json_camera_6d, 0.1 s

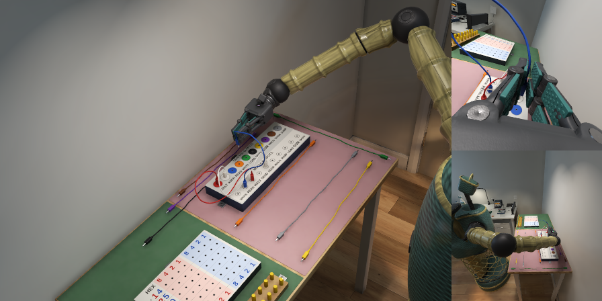R 44 -56 1739, -61 67 -43, -77 -36 52, 10. Base. Camera 1270, -9 -76 -65
{"arm": {"position": [0.044, -0.056, 1.739], "rotation": [-0.195, -0.649, -0.735, -0.771, -0.362, 0.524], "gripper": 0.010}, "base": [0.000, 0.000, 0.000]}

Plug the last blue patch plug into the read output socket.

{"arm": {"position": [0.032, -0.021, 1.761], "rotation": [-0.146, -0.696, -0.703, -0.774, -0.363, 0.519], "gripper": 0.000}, "base": [0.000, 0.000, 0.000]}
